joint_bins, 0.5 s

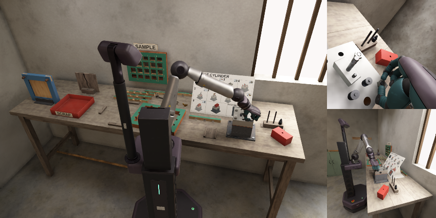R joints 32 32 -52 97 42 29 -22, 247 -524 133, 1 0 -100, 18 -98 1, 4, tips 15 35 106, 18 62 108, 6 45 62, -10 42 56, -22 41 51. Torso joints 593. Base. Camera -972 -184 1055, 81 13 -57, 12 -99 -5

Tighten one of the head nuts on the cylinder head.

150 119 152 127 137 130 89 35 123 101 144 122 156 146 128 128 130 128 127 129 128 128 128 128 128 128 128
